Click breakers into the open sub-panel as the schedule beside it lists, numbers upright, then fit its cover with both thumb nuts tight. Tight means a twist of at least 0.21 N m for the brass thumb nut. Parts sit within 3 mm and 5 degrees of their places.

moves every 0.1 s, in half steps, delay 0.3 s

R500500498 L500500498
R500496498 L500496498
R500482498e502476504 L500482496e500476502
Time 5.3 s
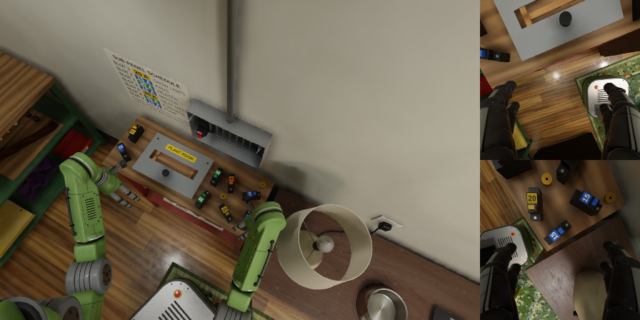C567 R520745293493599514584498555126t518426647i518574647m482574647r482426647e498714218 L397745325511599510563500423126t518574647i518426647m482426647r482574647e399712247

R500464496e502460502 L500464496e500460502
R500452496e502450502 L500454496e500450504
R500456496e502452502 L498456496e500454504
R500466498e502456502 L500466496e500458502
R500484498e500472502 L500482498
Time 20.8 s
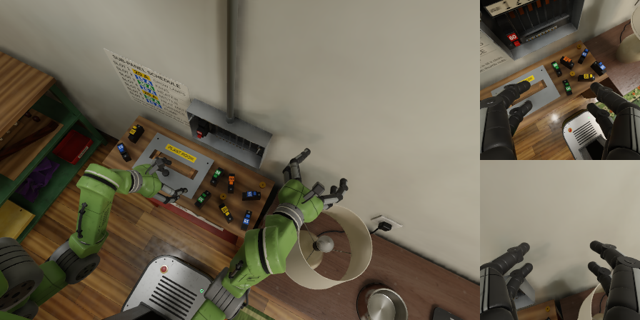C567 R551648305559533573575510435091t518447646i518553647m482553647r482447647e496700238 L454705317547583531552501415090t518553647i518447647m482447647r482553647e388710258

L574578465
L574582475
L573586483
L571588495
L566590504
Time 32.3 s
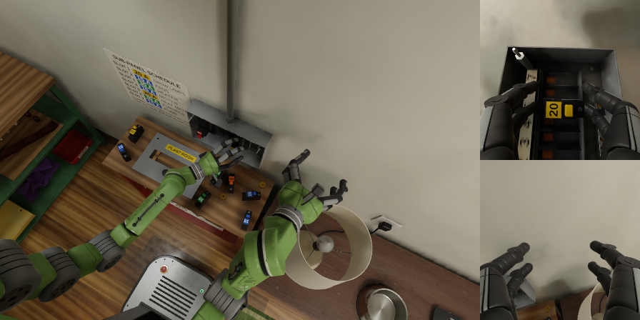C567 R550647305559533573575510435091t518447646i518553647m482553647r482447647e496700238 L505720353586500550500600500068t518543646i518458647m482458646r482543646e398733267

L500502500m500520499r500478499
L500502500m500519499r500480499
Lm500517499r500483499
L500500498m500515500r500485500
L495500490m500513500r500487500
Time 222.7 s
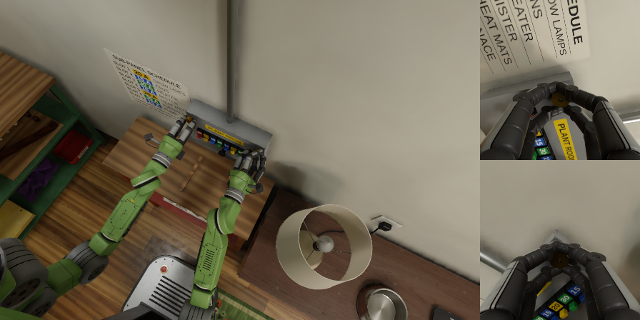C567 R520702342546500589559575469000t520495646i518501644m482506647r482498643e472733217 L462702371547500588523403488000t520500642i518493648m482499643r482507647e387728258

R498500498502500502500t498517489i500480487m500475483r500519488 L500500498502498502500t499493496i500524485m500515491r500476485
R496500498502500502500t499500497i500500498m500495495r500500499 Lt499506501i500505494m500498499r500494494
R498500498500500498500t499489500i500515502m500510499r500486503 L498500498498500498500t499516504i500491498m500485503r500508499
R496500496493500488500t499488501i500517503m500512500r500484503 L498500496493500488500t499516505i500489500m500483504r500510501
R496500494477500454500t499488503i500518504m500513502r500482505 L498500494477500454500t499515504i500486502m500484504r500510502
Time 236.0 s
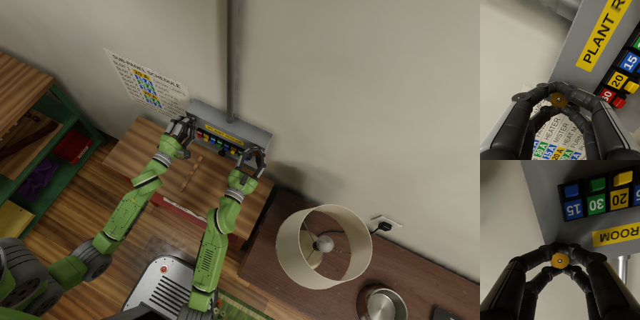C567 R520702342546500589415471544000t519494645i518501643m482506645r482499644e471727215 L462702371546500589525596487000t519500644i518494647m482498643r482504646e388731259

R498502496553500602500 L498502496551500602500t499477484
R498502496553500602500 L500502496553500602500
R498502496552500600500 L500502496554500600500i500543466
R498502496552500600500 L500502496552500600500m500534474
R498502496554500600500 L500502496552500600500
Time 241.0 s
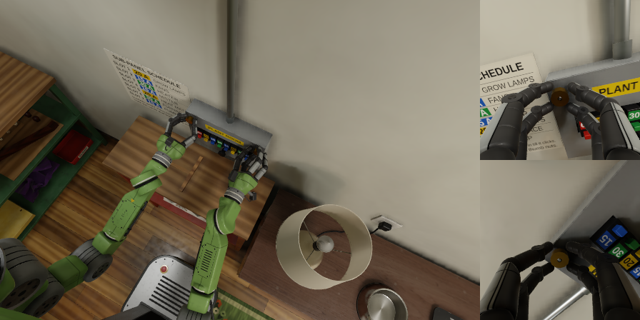C567 R520702342546500589440574531018t519483647i518517647m482518647r482483647e471725214 L462702371546500589588515454020t518518647i518482647m482482646r482518647e388732259

R498500498452500405500 L498500498450500405500
R498500498470500440500 L498500498470498438500
R498502498487500477500 L498500498489498477500
L500502498498500498500
hold
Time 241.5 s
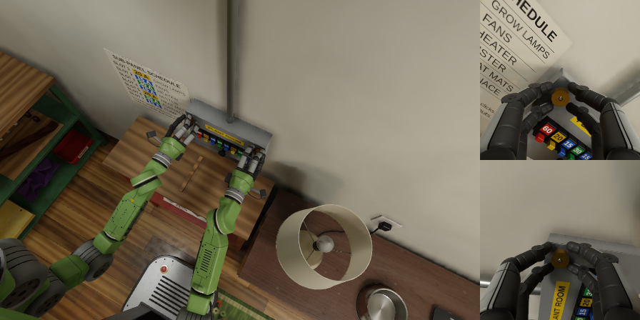C567 R520702342546500589522597489018t519483647i518517647m482518647r482483647e471721214 L462702371547500588560426469020t518518647i518482647m482482646r482518647e389733260

R498500498
Rt500503500i500497500m500497500r500503500 Lt500496499i500503500m500502500r500497500
R498500498502500502500t500506500i500495500m500495500r500505500 L498500498502500502500t500494499i500505500m500504500r500495500
R498502498504500506500i500495500m500494500r500505500 L498500498504500506500t500494500i500505500m500504500r500495500
R498502500507500511500t500506500i500495500m500494500r500505500 L498500498507500511500t500496500i500505500m500504500r500495500
R498500500511500521500t500506500i500495500m500494500r500505500 L500502498511500521500t500496500i500505500m500504500r500495500
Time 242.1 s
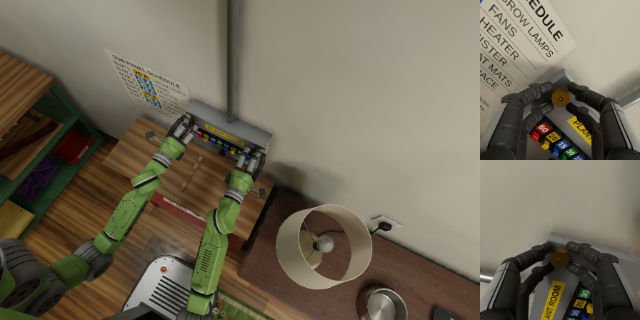C567 R520702342546501589525596486018t519483647i518517647m482517647r482483647e471721214 L462702371546500589557423471018t518517647i518483647m482483646r482517647e389733260

R498500498527500550500t500506500i500495500m500494500r500505500 L500502498527500550500t500495500i500505500m500504500r500495500
R500502498543500581500t500505500i500495500m500494500r500505500 L500502498543500581500t500495500i500506500m500504500r500495500
R500502498550500597500t500501500i500494500m500499500r500506500 L500502498550500597500t500495500i500506500m500505500r500495500
R498502500552500600500t500513494i500484492m500482491r500516492 L500504498552500600500t500499500i500502499m500501500r500498499
R500502500552500600500t499522487i500471481m500469480r500529481 L500504498552500600500t500489494i500518490m500516492r500482490
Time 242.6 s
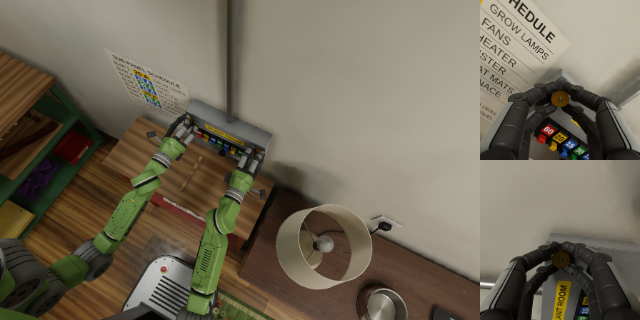C567 R520701342546500589506600497001t519493647i518510647m482509647r482490647e471722214 L462702371546500589571440463003t518509647i518490647m482489646r482510647e389733260

R500502500551500602500t499533477i500459466m500457466r500540467 L500502498552500600500t500476486i500535477m500531480r500466478
R498500498551500602500t499528481i500465473m500462472r500534474 L498502496551500602500t499470480i500544466m500540470r500458468
R500500496551500602500t499529480i500465473m500460470r500534474 L500502496551500602500m500537472r500459469
R500500496553500602500t499531478i500464472m500458468r500535472 L500504496551500602500
R500502498553500602500i500465472m500457467 L500504496553500602500t498475482r500462470
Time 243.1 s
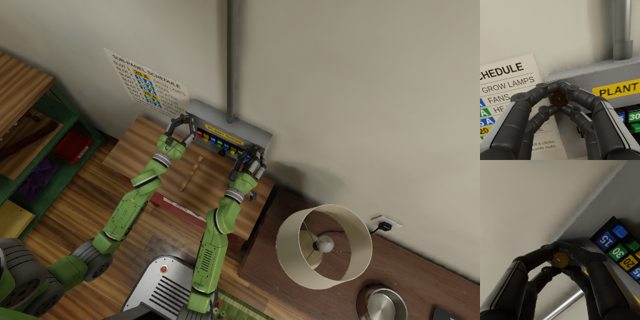C567 R520702342546500589428559537000t519496646i518502644m482505646r482499644e471725215 L462702371546500589583535457000t519503645i518492647m482495644r482506645e388732260

R500502498553500602500i500466473r500534473 L498502496553500602500
R500502498553500602500t499529481i500469477m500461471r500530477 L500504496551500602500r500461469
R500502498553500602500t499533478i500467473m500457467r500533473 L500506498551500602500t498480485i500545465
R498502498553500602500m500455466 L500508498551500602500
R498500500553500602500 L500508500551500602500t498481486
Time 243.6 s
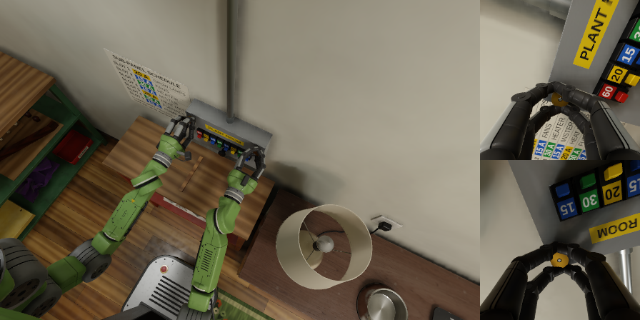C567 R520702342546500589418462542000t519494647i518499643m482507647r482501643e471727215 L462701371545500589517598492000t520496642i518492648m482498643r482505646e388731259

R498500500553500602500 L502502498551502602500
R500502498553500602500m500454465 L502502498551500602500i500547464m500533474r500459468
R502506498553500602500r500530474 L500506498553500602500
R500508500551500602500m500453464 L498506500553500602500
R498508502551500602500t499531479i500468475m500454466r500529476 L498506502551500602500
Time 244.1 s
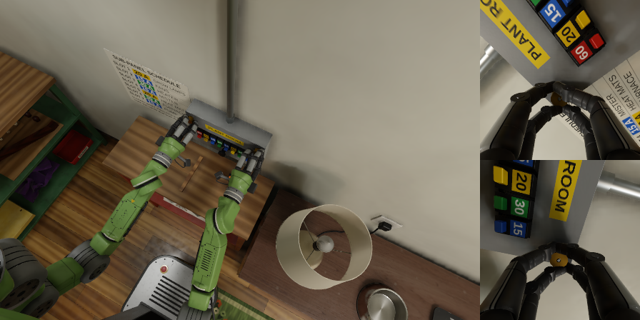C567 R520701342546500589486401507000t519492648i518499643m482510648r482503643e472729216 L462701371546500589434567534000t520496641i518490648m482499643r482506646e388729259

R498506502553500604500t499531479m500454467r500528477 L496506504551500602500
R496506502553500604500t499532478i500468474m500453465r500529476 L496506502551500602500
R496504502553500604500t498534477i500467473m500451464r500529475 L496504502553500602500r500458467
R496504502553500604500r500528475 L496502502554500600500m500532475r500457466
R496502502553502604500m500447462r500524477 L494498504554500600500
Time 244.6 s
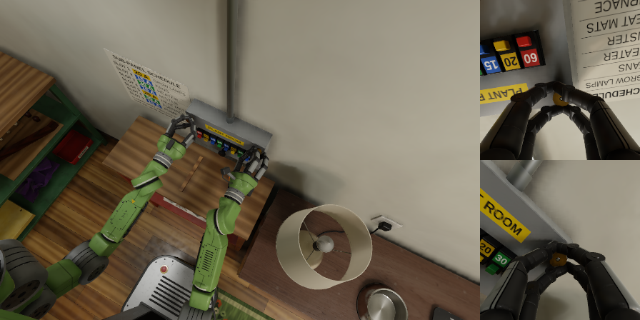C567 R520701341546500589568435465000t520493648i518499643m482512648r482505642e472731217 L462702371546500589415471544000t520496641i518490648m482499643r482506647e387727258

R496502504553502604500m500446460r500521481 L496500502554500600500
R494504506553500604500m500445460r500520484 L498500502554500600500
R488508507550498597500r500518486 L498494502550500591500
R479510513532496564500 L498488502532500558500
R471512516514494529500m500443459
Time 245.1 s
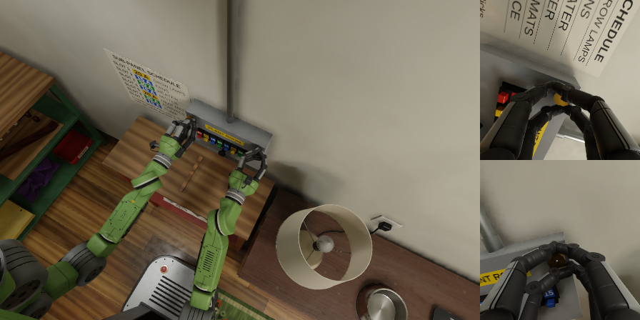C567 R522701340547500588584531455000t519492648i518499643m482518651r482513636e472732217 L462703371546500589479403512000t520495641i518490648m482499642r482507647e387724257

hold
R467512518503492508500
Rt499534477i500468474m500446464r500514488 Lt498483488i500547465m500532476r500458467
R467514520503492510500t499521486i500481486m500456474r500502498 L500484502504502500500t498495495i500535477m500520486r500470479
R467514520505492512500t499496496i500510499m500485490r500475509 Lt499518504i500506494m500492500r500499495
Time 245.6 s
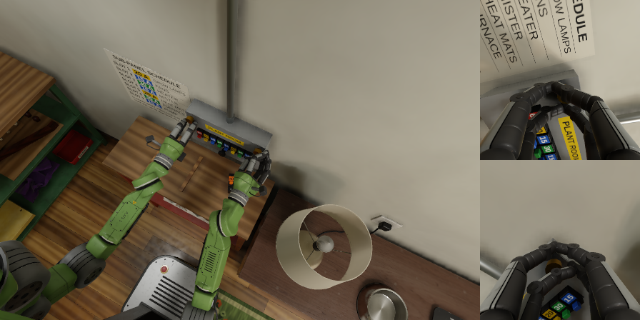C567 R524700339549500587560572466000t519492648i518499643m482520651r482515635e472733217 L462704370545502589524404489000t520494641i518489648m482499642r482507647e386723256

R467514520501490508500t499478499i500531504m500507495r500461512 L500486504502502496500t499533505i500483498m500471503r500522499
R469516520498490504500t499475500i500533505m500509495r500455511 L502492504495502486500t499532506i500478500m500470505r500525501
R479508517500494500500t500481501r500450511 L502496504477502452500t499537506i500480501r500523502
R497500510500496498500i500511501m500506500r500455509 L504504504459502419500t499516502m500490501
R503504492495498492500t500499500i500503500m500502500r500487501 L506502498450500403500t499504501i500497500r500503500
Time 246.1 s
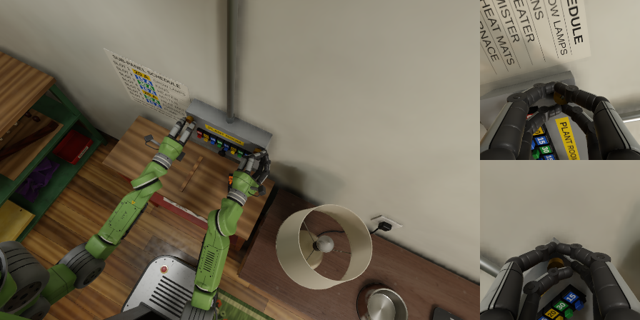C567 R522701339548500587560573467006t519486645i518508642m482526649r482509635e472733218 L461702370545500589524404488000t520501639i518488646m482491643r482510645e386723257

R499500480491500481500t500501500r500501501 L505500492448500400500t499497501
R490500469488500473500i500499500r500508500 L503498492449500398500r500499500
R480500463484500467500 L498500496450500405500t500498500i500501500m500501500r500499500
R473500454482500465500t500501500r500504500 L492502493464500432500
R471500450482500467500 L489502487479500459500t500499500
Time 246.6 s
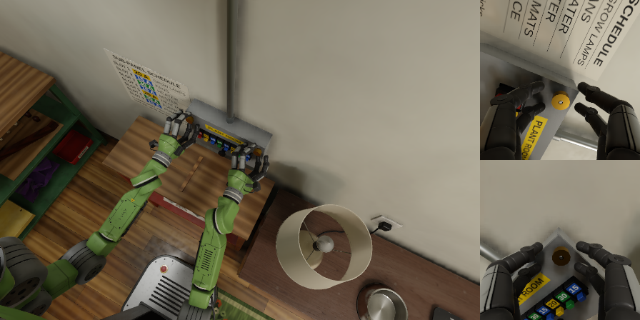C567 R519702341546501589566567465049t518467646i518532646m482531646r482463646e471733216 L462702372546500589458412521048t518533647i518469647m482469646r482532647e387725257

R475502452482500467500t500501500i500499500 L486500475484500469500
R479502459484500469500 L482500463484500467500
R488502473491500479500 L479502453482500467500
L475502448482500467500
L475502452482500467500
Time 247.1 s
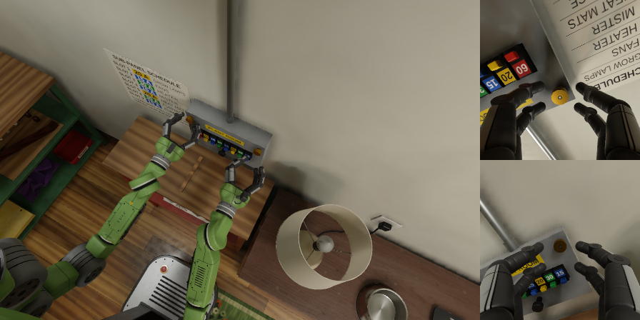C567 R513702329546501589582538457047t518469646i518531646m482531646r482469646e468733205 L460702369546500589419458542045t518531647i518469647m482469646r482531647e385727256

R498502500500500500500 L479502459484500469500
L488502475491500479500
L495502490
R500502498
hold
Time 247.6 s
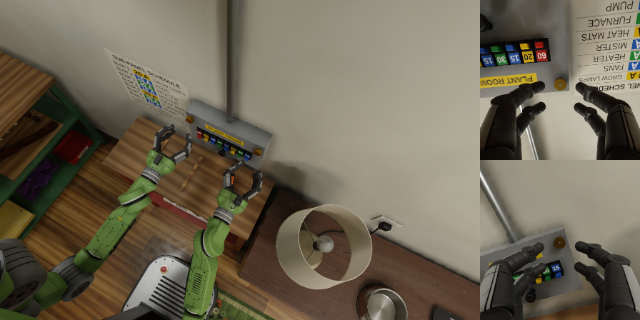C567 R512702326546500589585529456046t518469646i518531646m482531646r482469646e468733201 L454702357546500589412491546045t518531647i518469647m482469646r482531647e377728246

hold
hold
hold
hold
hold
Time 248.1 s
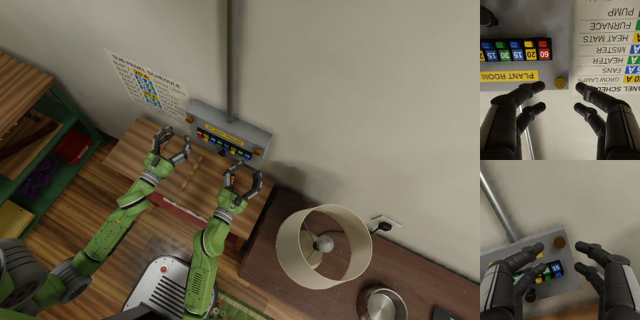C567 R512702326546500589585529456046t518469646i518531646m482531646r482469646e468733201 L454702356546500589411495546045t518531647i518469647m482469646r482531647e377728245

hold
hold
hold
hold
hold
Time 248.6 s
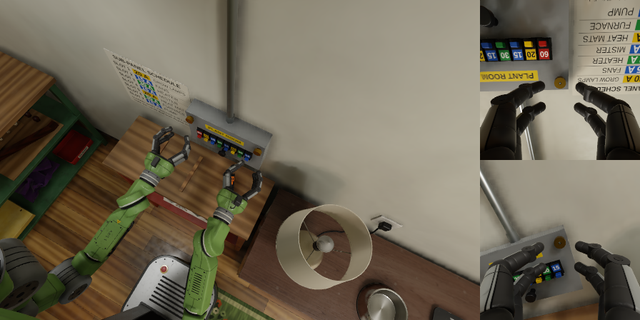C567 R512702326546500589585529456046t518469646i518531646m482531646r482469646e468733201 L454702356546499589411495546045t518531647i518469647m482469646r482531647e377728245

done
